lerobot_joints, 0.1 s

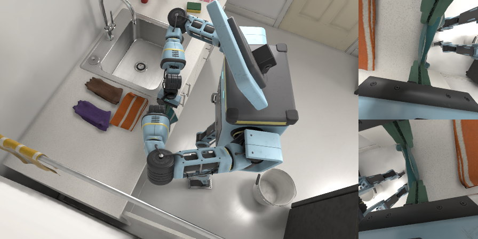R joints 92 33 -108 125 67 -61 28, 322 -56 953, 11 27 -96, 94 -34 1, 3. L joints 104 19 -118 109 91 -59 -22, 354 42 951, -2 -8 -100, -94 35 -1, 3. Torso joints 522. Base. Camera 311 569 2173, -5 -43 -90, -100 -5 7
{"right_j1.pos": 92.4, "right_j2.pos": 33.1, "right_j3.pos": -107.6, "right_j4.pos": 125.3, "right_j5.pos": 66.9, "right_j6.pos": -61.0, "right_j7.pos": 27.5, "right_grip.pos": 3, "left_j1.pos": 104.4, "left_j2.pos": 18.8, "left_j3.pos": -117.8, "left_j4.pos": 109.2, "left_j5.pos": 91.0, "left_j6.pos": -59.0, "left_j7.pos": -22.5, "left_grip.pos": 3, "t1.pos": 521.7, "forward.pos": 0.0, "left.pos": 0.0, "turn_left.pos": 0.0}

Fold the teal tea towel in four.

{"right_j1.pos": 92.4, "right_j2.pos": 34.1, "right_j3.pos": -107.6, "right_j4.pos": 121.5, "right_j5.pos": 69.1, "right_j6.pos": -59.4, "right_j7.pos": 22.4, "right_grip.pos": 0, "left_j1.pos": 103.8, "left_j2.pos": 17.1, "left_j3.pos": -117.9, "left_j4.pos": 103.8, "left_j5.pos": 93.2, "left_j6.pos": -58.8, "left_j7.pos": -26.6, "left_grip.pos": 0, "t1.pos": 521.8, "forward.pos": 0.2, "left.pos": 0.1, "turn_left.pos": 0.0}
